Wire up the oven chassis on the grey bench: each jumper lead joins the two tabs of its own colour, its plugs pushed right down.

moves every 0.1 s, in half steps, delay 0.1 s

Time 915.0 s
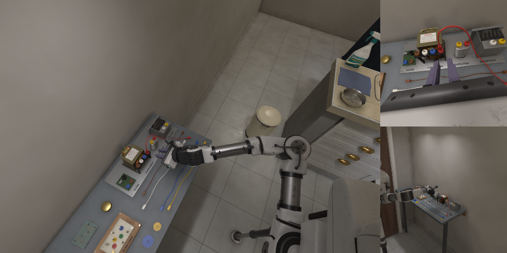C556 R479707347435569532537492593018e605648329

R551502524490480438500e463522515
R553506534490480438500e450522516
R555510542490480438500e438512512
R556514550492482437500
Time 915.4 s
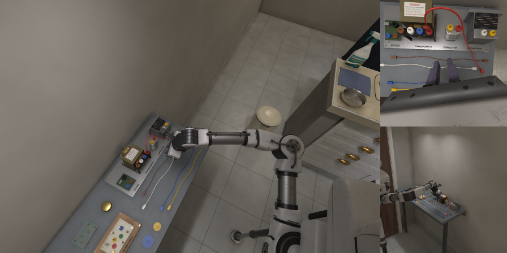C556 R490707352466592519519486597018e599651332

R557516558493482439500
R557520564493482439500
R560528572495480438500
R559534576494480436500e408510493
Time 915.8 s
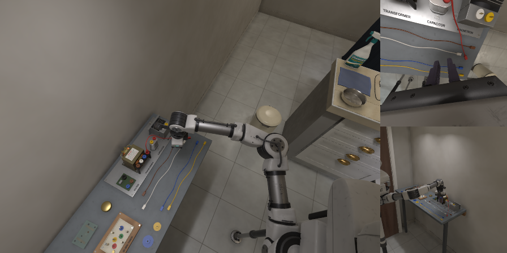C556 R502710364506599511499489599018e585651332

R558540579495482440500e407516491
R552546575496484446500e412534491
R543550559497490461500e439546496
R526550537499494479500e468538501
